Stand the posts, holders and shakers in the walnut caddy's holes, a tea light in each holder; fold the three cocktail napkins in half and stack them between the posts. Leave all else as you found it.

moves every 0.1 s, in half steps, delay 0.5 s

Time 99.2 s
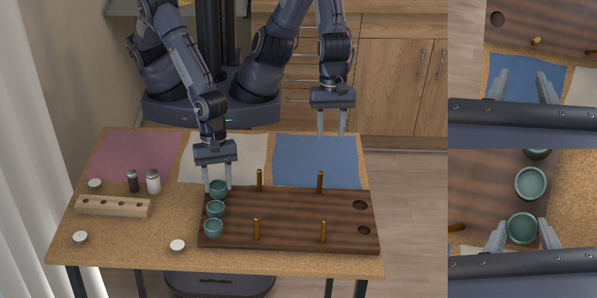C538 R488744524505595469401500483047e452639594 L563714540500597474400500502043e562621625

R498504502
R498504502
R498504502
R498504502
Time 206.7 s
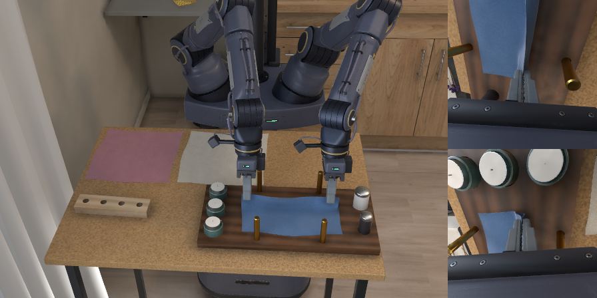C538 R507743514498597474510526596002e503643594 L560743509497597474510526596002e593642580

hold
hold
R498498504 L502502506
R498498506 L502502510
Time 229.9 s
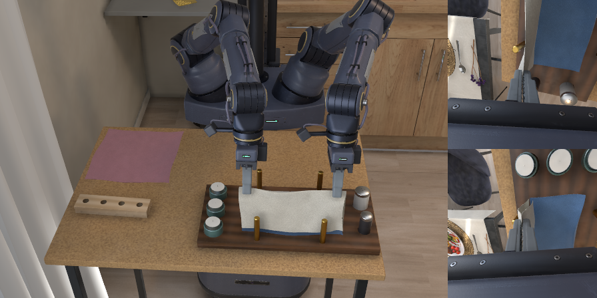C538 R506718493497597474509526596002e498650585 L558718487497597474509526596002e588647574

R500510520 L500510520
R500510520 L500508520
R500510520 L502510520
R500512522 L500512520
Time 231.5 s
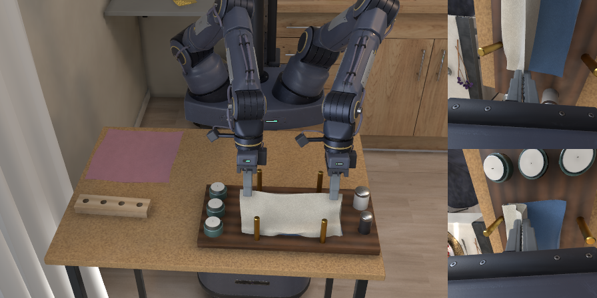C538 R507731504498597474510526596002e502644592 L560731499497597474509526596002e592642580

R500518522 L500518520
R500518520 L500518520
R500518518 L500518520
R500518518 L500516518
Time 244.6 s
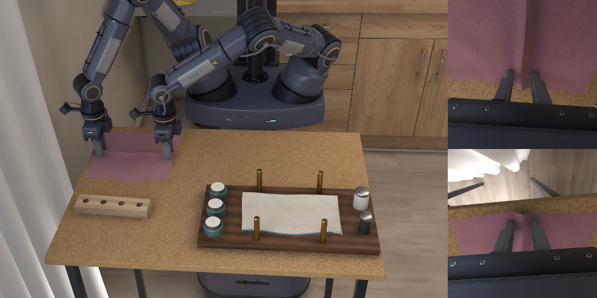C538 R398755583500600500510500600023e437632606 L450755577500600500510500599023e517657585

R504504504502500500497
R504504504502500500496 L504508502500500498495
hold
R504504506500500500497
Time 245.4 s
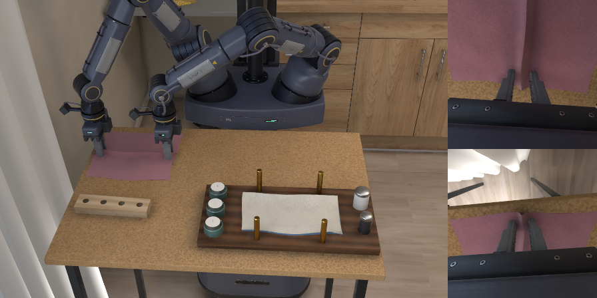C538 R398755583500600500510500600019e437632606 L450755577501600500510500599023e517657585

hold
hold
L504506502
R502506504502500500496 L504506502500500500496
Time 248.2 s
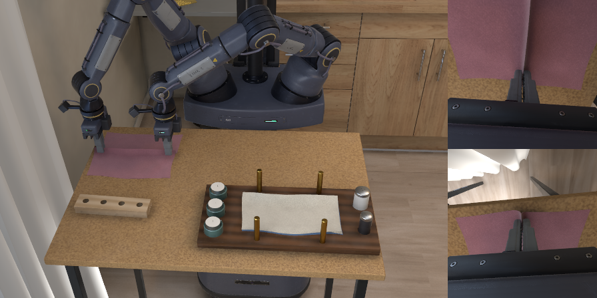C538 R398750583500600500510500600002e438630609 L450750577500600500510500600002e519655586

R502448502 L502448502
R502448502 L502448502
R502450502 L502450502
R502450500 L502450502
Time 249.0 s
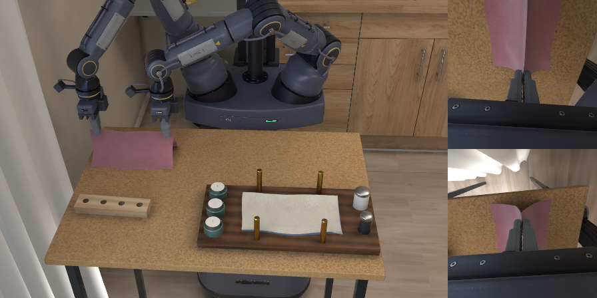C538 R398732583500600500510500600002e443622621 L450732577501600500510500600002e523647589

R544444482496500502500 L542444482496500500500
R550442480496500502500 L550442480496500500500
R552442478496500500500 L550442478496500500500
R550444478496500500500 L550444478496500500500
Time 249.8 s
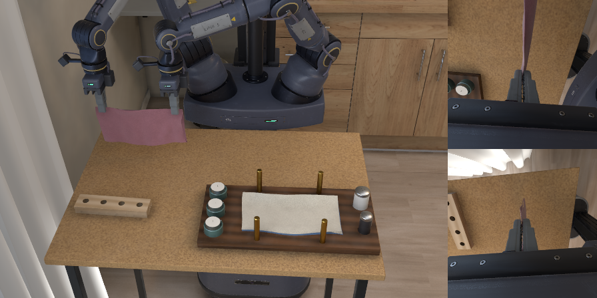C538 R410709576499600497510503599002e444618641 L462709571500600496510504599002e536636592

R570480462496500500500 L568480462496500500500
R572490460496500500500 L572490458496500500500
R574496458496500500500 L574494458496500500500
R572500458496500500500 L572498458496500500500
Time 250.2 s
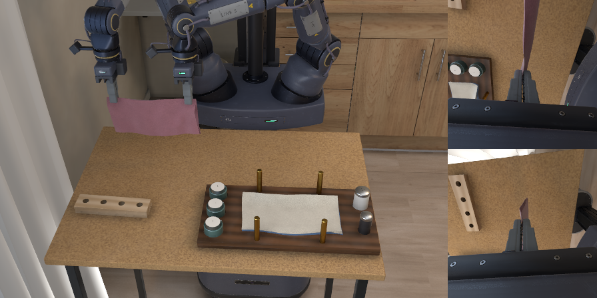C538 R422699570499600494510506599002e442618646 L474699565500600493510507599002e547630593

R574500458496500500500e542494464 L574498458496500500500
R572500460494500500500e544496466 L572498460496500500500
R574498458e544498464 L572498458496500500500
R572498458496500500500 L572498458496500500500
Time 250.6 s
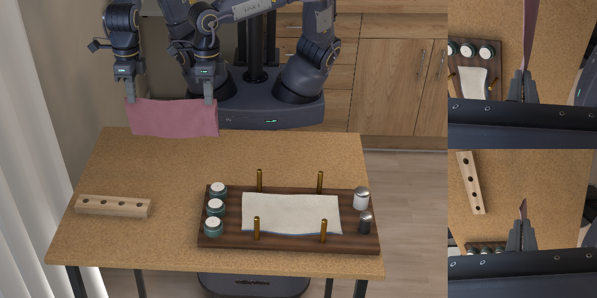C538 R435697562499600492510508599002e447617641 L487697557500600491510509599002e558627594

R570500458496500500500 L572498458496500500500
R572500458496500500500 L572498458
R572498458496500500500 L572498458496500500500
R572498458496500500500 L570498458496500500500
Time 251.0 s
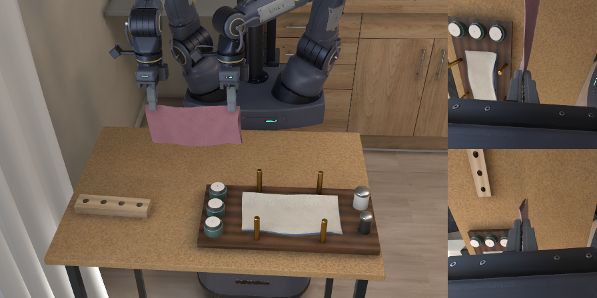C538 R451697553498599489510511599002e456616634 L502697548500599488510512599002e569626595

R570500460496500500500 L570498458496500500500
R570500460496500500500 L570498458496500500500
R570500458496500500500 L572498458496500500500
R570498458496498500500 L570498460496500500500e530508496
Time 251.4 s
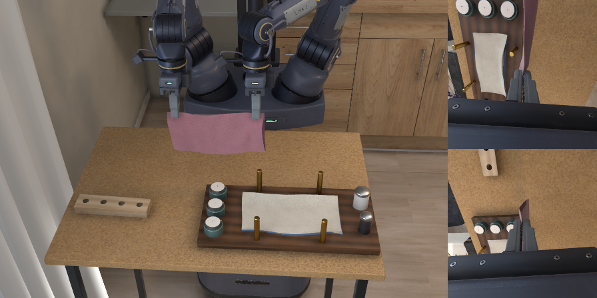C538 R466697543498599487510513599002e465617626 L518697538499599486510514598002e577625597

R570500458494500500500 L570498458496498500500
R570500460 L570498458496498500500
R568500458496500500500 L570498458496500500500
R562500456496500500500 L562500456496500500500
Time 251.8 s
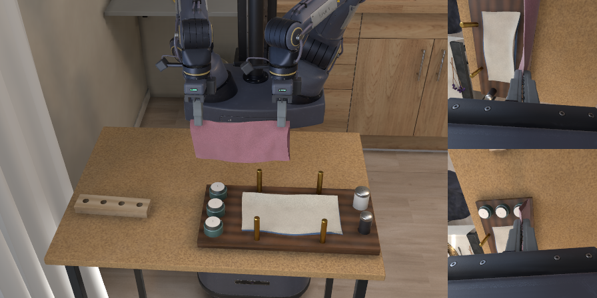C538 R483698532498599484510516598002e475620618 L535697527499599483510517598002e583626598

R554504452496500498500 L554502452496500500500
R540508450496500498500 L540506450496500500500
R528510450494498500500 L528508450494500500500
R516510450 L516510450
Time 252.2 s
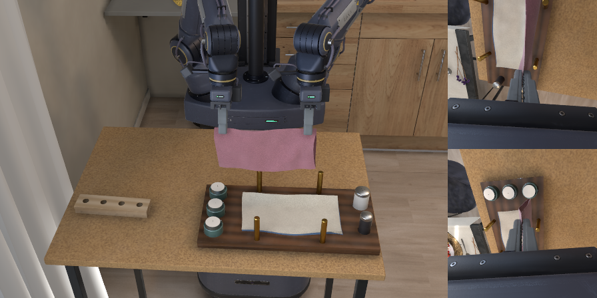C538 R498698523497598482510518598002e484624610 L550697518499598481510519598002e589628597

R508510452496500500500 L508510450494500500500
R502514450496500500500 L502512450
R498514450494500500500 L500514452496500500500
R498518454494500500500 L498518454496500500500
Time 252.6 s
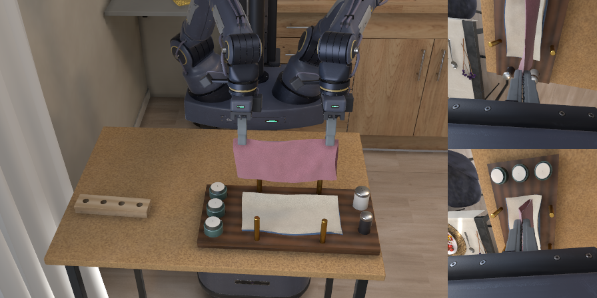C538 R506699513498598479510521597002e491632601 L558698508498598479510521597002e590631592

R498524460 L498522460494500500500
R498528472 L498526470
R498530482498500500500 L498530482
R498530490 L498532490
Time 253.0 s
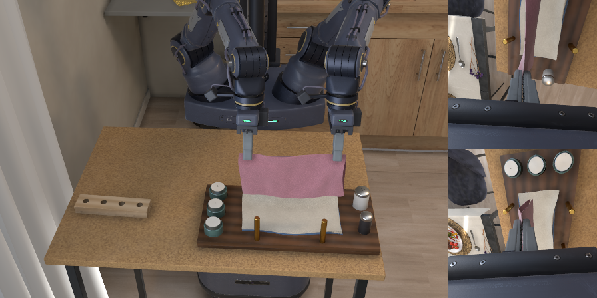C538 R507703500497597476510524597002e493640592 L559702495498597476510524597002e588637584

R498534494 L500534492
R498534496 L500532496
R498534496 L498534496
R498528498 L498528498
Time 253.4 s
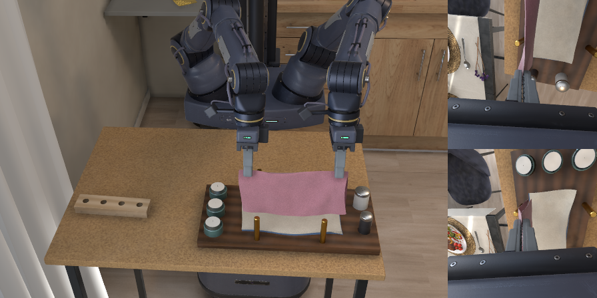C538 R507709494497597475510525596002e493646586 L559708489498597474510526596002e586641578

R498520500 L498520500
R498510502 L498510502
R498502502
hold
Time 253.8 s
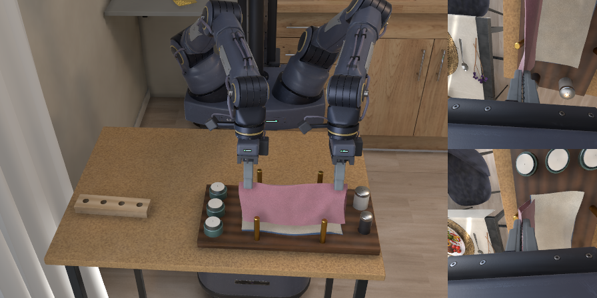C538 R507717493497597475510525596002e494649584 L559716487498597474510526596002e586644576

hold
hold
hold
R496498504 L496496502
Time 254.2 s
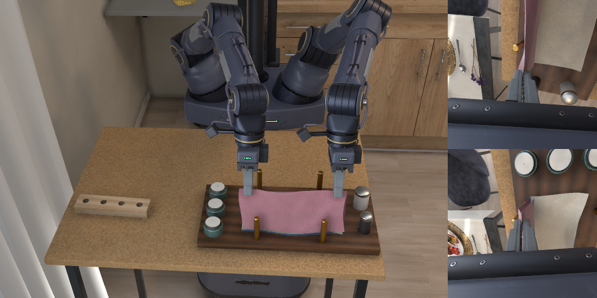C538 R507719492497597475510525596002e494650584 L559718487498597474510526596002e586645575

L494496502
hold
hold
hold
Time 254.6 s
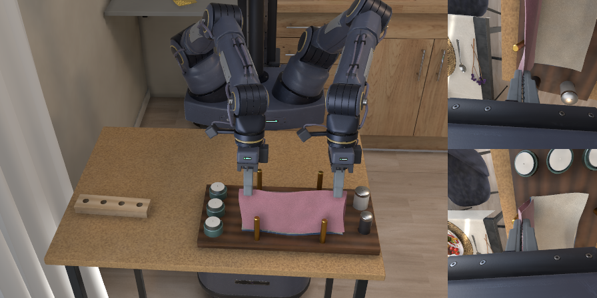C538 R507719492497597475510525596002e494650583 L559718487498597474510526596002e586645575

hold
hold
hold
hold
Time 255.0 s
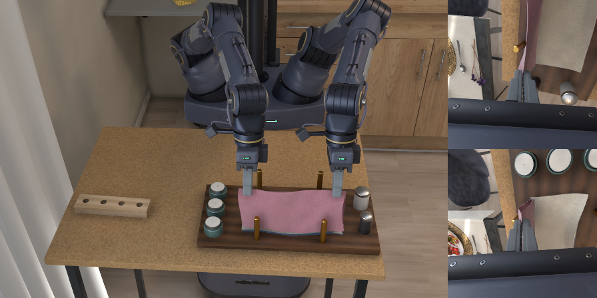C538 R506719492497597475510525596002e494650584 L558718487498597474510526596002e586645575

hold
hold
R496500496 L500502498
R496502490498500498500 L500506492500500502500
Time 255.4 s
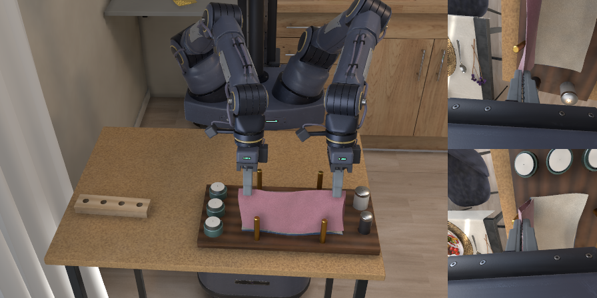C538 R506719492497597475510525596002e494650584 L558718487498597474510526596002e586645575

R496506496 L500510496
R498508508 L500510504
R500508518 L500510514
R498508520 L500510518
R498510520 L500510520
R500510520 L500510520
R500512520 L502512520
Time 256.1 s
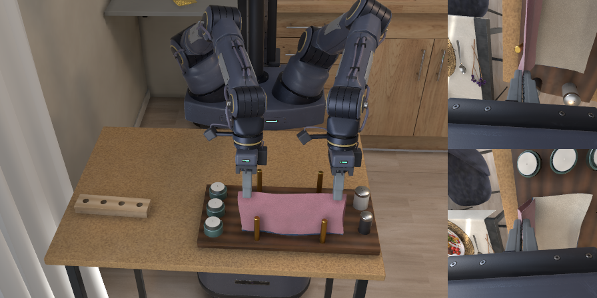C538 R506720491498597475510525596002e494650583 L559720486497597474510526596002e586646574

R500512520 L502512520
R500514520 L502512522
R500514522 L502514522
R500514524 L500514522
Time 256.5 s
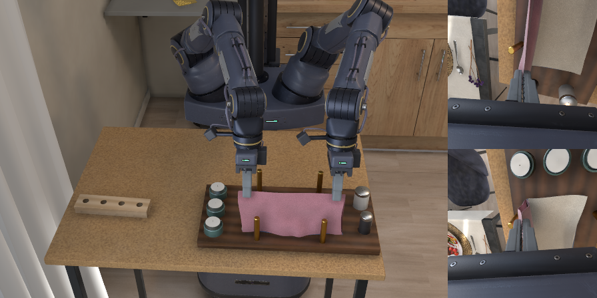C538 R506723495498597474510526596002e494647586 L559722490497597474510526596002e588645576

R500514524 L500514524
R500514522 L502514524
R500516522 L502516524
R500516522 L500518522
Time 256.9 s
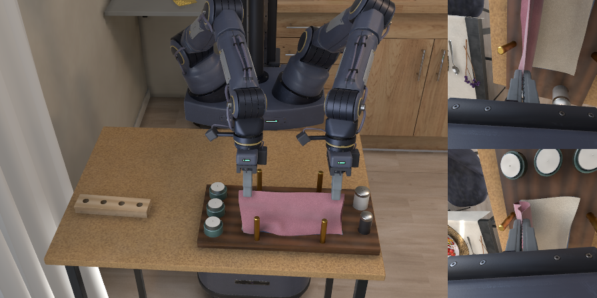C538 R507726499498597474510526596002e495645588 L559726494497597474510526596002e589643578

R500516522 L500516522
R500516522 L500516522
R500518522 L500516522
R500518522 L502518522
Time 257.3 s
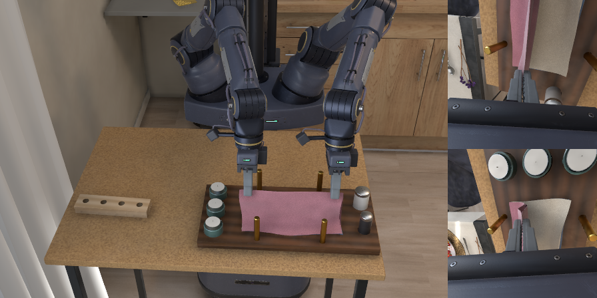C538 R507729503498597474510526596002e496643590 L560729498497597474510526596002e590641580

R500518520 L502518522
R500518520 L500518522
R500518520 L500518520
R500516520 L500516518
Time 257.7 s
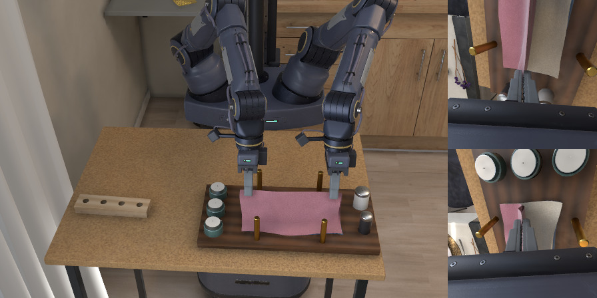C538 R507733507498597474510526596002e497641592 L560733502497597474510526596002e591640581

R500516520 L502516518
R500514518 L502514518
R500516516 L500514518
R500514514 L500514516
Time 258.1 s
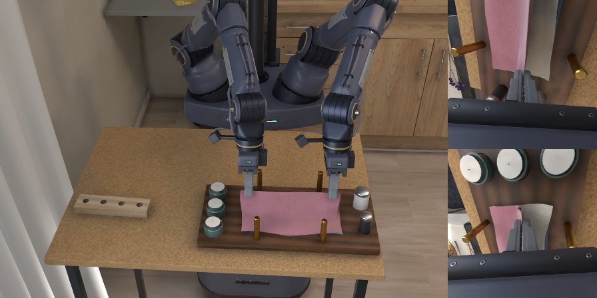C538 R508737511498597474510526596002e498641593 L560737506497597474510526596002e591640582

R500512514 L500512514
hold
R498500504
L498498502
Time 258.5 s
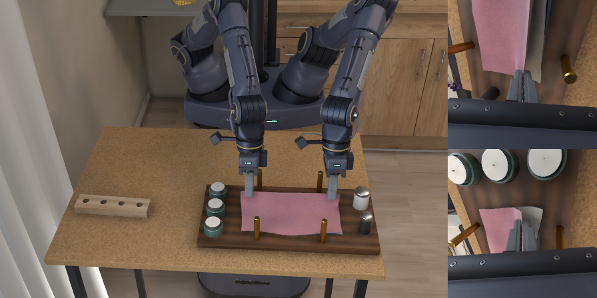C538 R508741515498597474510526596002e498641594 L561741510497597474510526596002e592639583

hold
hold
hold
R498500506 L498498504
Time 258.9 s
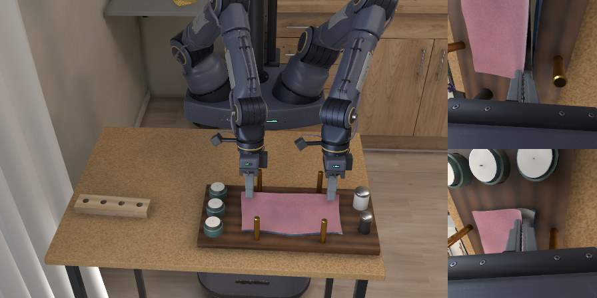C538 R508743516498597474510526596002e499640594 L561743512497597474510526596002e592639583

R498500510 L500500508
R500500510498500502500 L500500508
R500498510498500502514 L500500508500500500514
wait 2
L498498502
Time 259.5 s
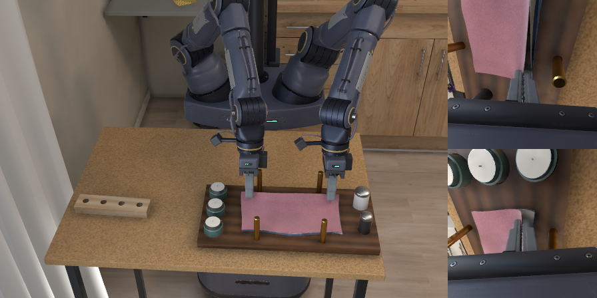C538 R508743517498597474510526596002e499640595 L561743512497597474510526596002e592639583

hold
hold
hold
hold
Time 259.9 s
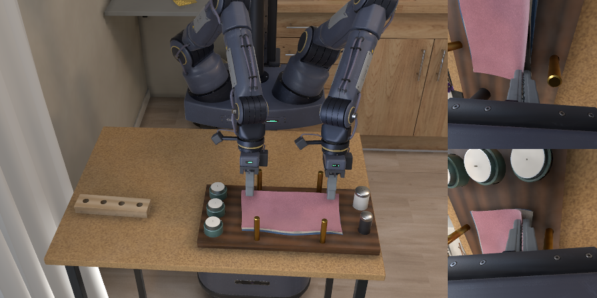C538 R509743518497596474510526596011e500640596 L561743513497597474510526596009e592639583

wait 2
R498496508 L498496508
R500494514 L498492514
R500490516502500498500 L500488518500500498500
R500486516502500498503 L500486516500500498503
R498482514 L498482514
R500474512500500500504 L498474512500500500504
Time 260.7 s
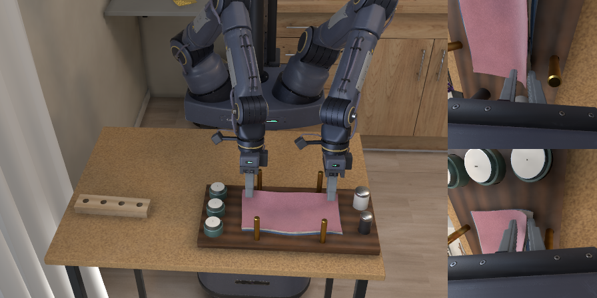C538 R508743519497596474510526596016e500639596 L561743514497597474510526596016e592638583

R500468508 L500470510
R498466508500500500504 L500468508502500500504
R498462506502500500500 L498462506
R498458506504500500504 L498456506504500500504
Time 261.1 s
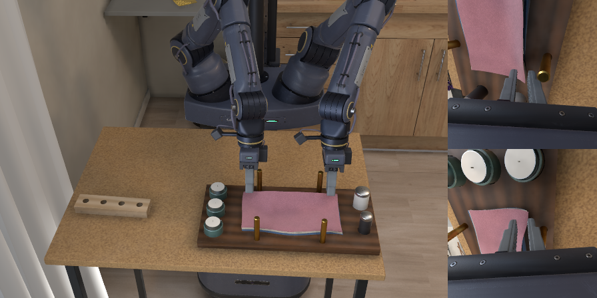C538 R509740522498597475510525596020e499637599 L561740516498597474510526596017e592636586

R500454506506500500500 L498454506506500500500
R500454506506500500500 L500454506506500500500
R500464504504500500500 L500462506504500498500
R498474504 L498472504502500498500
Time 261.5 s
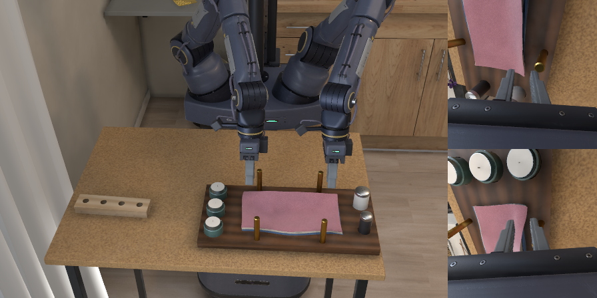C538 R509733523498597476510524596028e497634602 L561733518498597475510525596028e593633590

R498488504502500500500 L496488504502500500500
R498496502502500500503 L498494502502500500503
hold
hold
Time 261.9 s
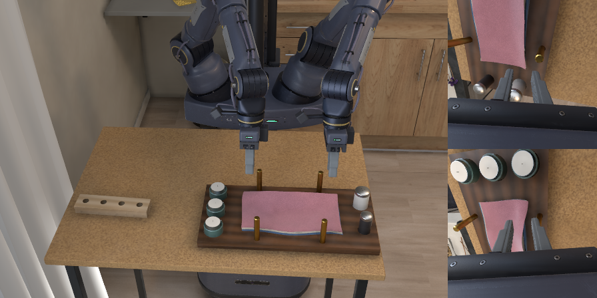C538 R509724524498598479510521597028e496631604 L562724519498598479510521597028e594631594

hold
hold
hold
R492498510 L500498508
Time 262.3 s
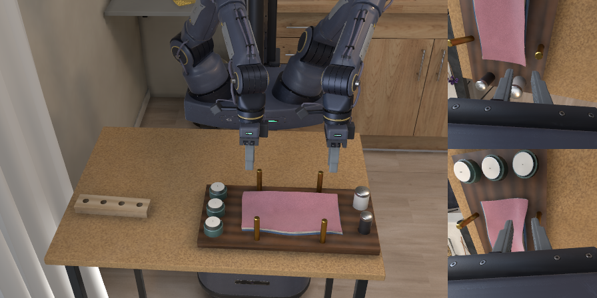C538 R509723524498598480510520597029e495631604 L562723518498598480510520597031e593631594

R484496518500500500506 L502498514500500500506
R474494528502500498500 L504496520502500500500
R464494536504500498508 L506494526502500500513
R452494546504500500500 L508492536504500500500
R444492556504500500510 L510492544504500500511
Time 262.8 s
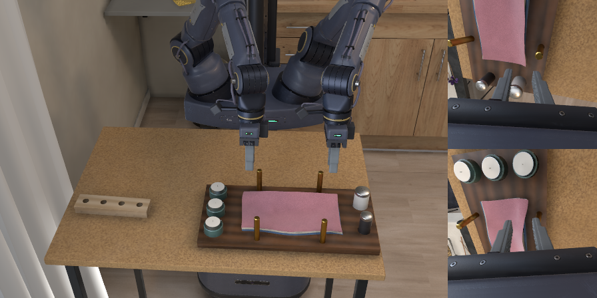C538 R509723524498598480510520597031e495631605 L562723519498598480510520597031e594631594

R436490566506500500500 L512492552506500498500
R428488572508500500510 L512490558506500498512
R424488576508500500500 L514488566508500500500
R424490576508500500510 L518488570508500500511
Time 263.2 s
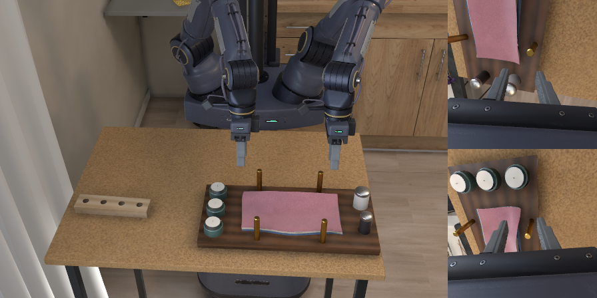C538 R501723531498598482510518598045e490626609 L563722524498598482510518598044e595629598

R424490576508500500500 L518488574508500500500
R426490574508500500510 L518488572508500498512
R426488574506500500500 L518488572508500498500
R424488576508500500510 L518488572508500500509
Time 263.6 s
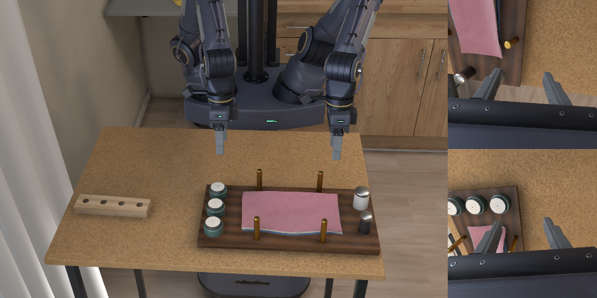C538 R487720546499599486510514599065e478620619 L566721536499599486510514599065e597625607

R426490574508500500500 L516490568508500500500
R428490572508502500508 L516492560508500498506
R434490566506502500500 L512492552508500498500
R440490560506500500505 L510492544506500500505
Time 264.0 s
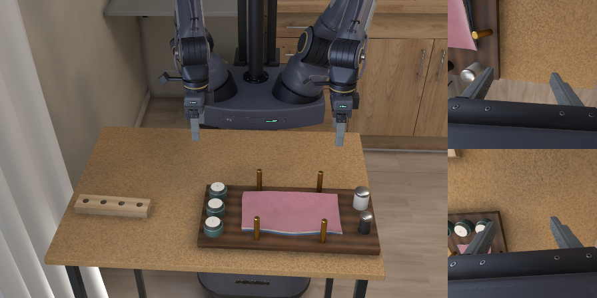C538 R471719562499600491510509599085e464616631 L570718551500600491510509599088e598622619

R450492550 L510494536504500500500
R460494540504500502500 L510494530504500500500
R472496528504500502500 L506496522
R484496518 L504498514
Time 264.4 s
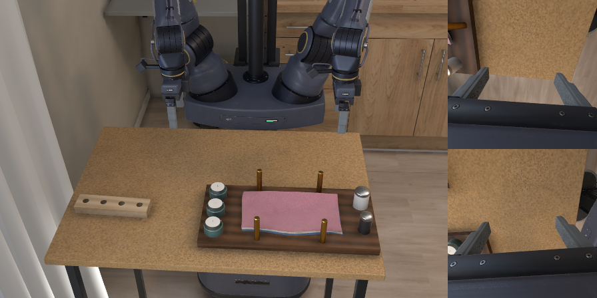C538 R455716578501600497510503599108e447617645 L574716565500600497510503599109e598620630

R492496510
hold
hold
hold
